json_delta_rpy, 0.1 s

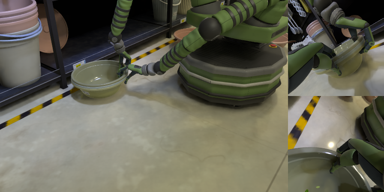R 487 -482 99, 30 -5 -95, -94 17 -31, 9, tips 15 23 148, 23 47 144, 6 47 143. L 552 -368 105, 30 -52 -80, -40 69 -60, 21, tips 15 -28 148, 24 -63 144, 6 -65 144. Camera 1478 771 892, -59 -62 -52, -72 69 -1

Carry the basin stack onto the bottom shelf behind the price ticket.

{"right": {"position": {"x": -9.0, "y": -4.5, "z": 16.7}, "rotation": {"roll": 0.1, "pitch": 0.2, "yaw": -0.6}, "grip": 0.00, "thumb": {"thumb_x": -0.7, "thumb_y": 1.7, "thumb_z": -1.0}, "index": {"index_x": -1.6, "index_y": -3.3, "index_z": -1.9}, "middle": {"middle_x": 0.4, "middle_y": -3.5, "middle_z": -1.4}}, "left": {"position": {"x": -8.7, "y": -4.7, "z": 17.5}, "rotation": {"roll": 0.3, "pitch": -0.3, "yaw": -0.5}, "grip": 0.04}}
